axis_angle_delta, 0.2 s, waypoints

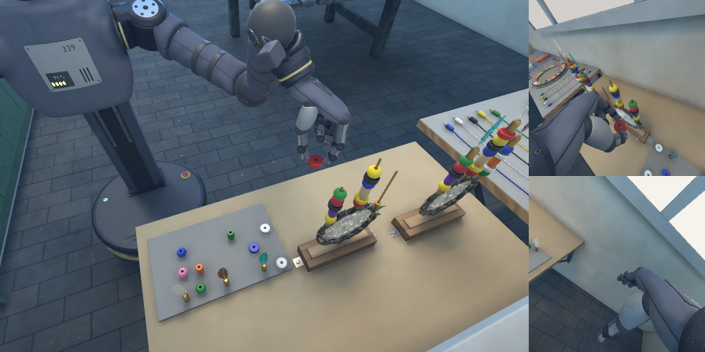R 540 -220 1035, 0 0 -100, 100 0 0, 96, tips 15 -12 123, 21 106 124, 4 106 125, -13 107 122, -28 104 102. L 643 407 1009, 27 -20 -94, -59 -81 0, 11, tips 15 -28 124, 15 -64 125, 7 -44 68, -10 -42 60, -21 -41 54. Base. Camera 907 179 1362, -57 27 -77, 41 91 2

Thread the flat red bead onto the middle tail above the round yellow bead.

right thumb: 0.0 0.0 0.0
left position: 2.1 3.9 3.0; rotation: 0.05 -0.15 0.99 2.1; gripper: 0.0; thumb: 0.0 -0.8 -0.2; index: 0.1 0.8 -0.2; middle: 0.0 -0.1 -0.3; ring: 0.0 -0.1 -0.3; little: 0.0 -0.1 -0.2
base: 0.0 0.0 0.0
